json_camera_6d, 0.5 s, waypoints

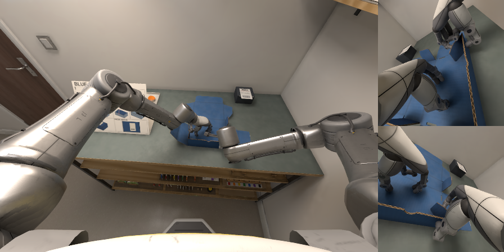R 186 88 779, 1 63 78, 43 -70 57, 20, tips 15 24 121, 18 74 122, 7 47 78, -11 44 69. L 81 45 848, 0 64 77, -93 29 -24, 51, tips 13 -17 134, 26 -85 136, 7 -85 135, -11 -43 71. Base. Head 0 50. Camera 701, 0 -64 -77
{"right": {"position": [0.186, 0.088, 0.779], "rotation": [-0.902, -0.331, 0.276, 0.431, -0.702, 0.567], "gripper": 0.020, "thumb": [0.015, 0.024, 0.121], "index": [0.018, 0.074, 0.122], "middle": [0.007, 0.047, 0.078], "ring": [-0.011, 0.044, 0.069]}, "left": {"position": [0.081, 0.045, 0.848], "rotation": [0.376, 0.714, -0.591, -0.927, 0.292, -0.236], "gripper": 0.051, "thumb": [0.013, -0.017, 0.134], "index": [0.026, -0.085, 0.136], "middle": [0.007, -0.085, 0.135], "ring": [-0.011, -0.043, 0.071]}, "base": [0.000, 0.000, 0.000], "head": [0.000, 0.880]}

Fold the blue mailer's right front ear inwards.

{"right": {"position": [0.175, 0.091, 0.779], "rotation": [-0.966, -0.199, 0.165, 0.259, -0.749, 0.610], "gripper": 0.000, "thumb": [0.017, 0.046, 0.117], "index": [0.020, 0.059, 0.119], "middle": [0.007, 0.047, 0.072], "ring": [-0.011, 0.044, 0.064]}, "left": {"position": [0.080, 0.055, 0.859], "rotation": [0.374, 0.715, -0.591, -0.927, 0.281, -0.246], "gripper": 0.056, "thumb": [0.013, -0.018, 0.134], "index": [0.027, -0.091, 0.136], "middle": [0.007, -0.089, 0.137], "ring": [-0.011, -0.043, 0.071]}, "base": [0.000, 0.000, 0.000], "head": [0.000, 0.880]}
